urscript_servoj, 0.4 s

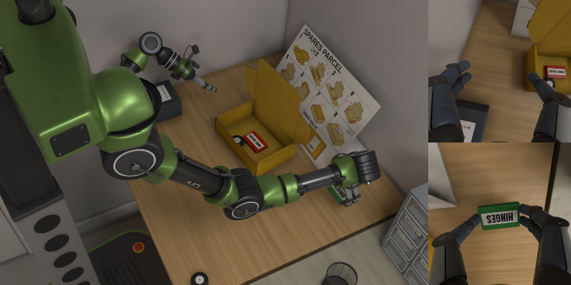R joints 17 33 60 40 -94 81, 671 -330 823, 10 -3 -99, -14 -99 1, 63, tips 0 -41 145, 12 40 146, -12 40 146. L joints 15 -8 121 49 -86 68, 537 230 916, 67 -1 -74, -1 -100 0, 100, tips 0 60 145, 12 -58 147, -12 -58 147. Torso joints 615. Base. Camera -122 -829 2121, 35 52 -78, 83 -55 0
servoj([0.3009, 0.5782, 1.0555, 0.6930, -1.6374, 1.4158]) # right
rq_move(127) # right
set_thumb([0.000, -0.041, 0.145]) # right
set_index([0.012, 0.040, 0.146]) # right
set_middle([-0.012, 0.040, 0.146]) # right
servoj([0.2609, -0.1348, 2.1173, 0.8613, -1.4999, 1.1848]) # left
rq_move(52) # left
set_thumb([0.000, 0.060, 0.145]) # left
set_index([0.012, -0.058, 0.147]) # left
set_middle([-0.012, -0.058, 0.147]) # left
set_torso([0.615])
set_base([0.000, 0.000, 0.0000])

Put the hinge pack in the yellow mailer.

servoj([0.2656, 0.1573, 1.7849, 0.7590, -1.7012, 1.4515]) # right
rq_move(157) # right
set_thumb([0.000, -0.020, 0.141]) # right
set_index([0.012, 0.022, 0.144]) # right
set_middle([-0.012, 0.023, 0.144]) # right
servoj([0.2612, -0.1339, 2.1151, 0.8616, -1.4993, 1.1840]) # left
rq_move(51) # left
set_base([0.000, 0.000, 0.0003])
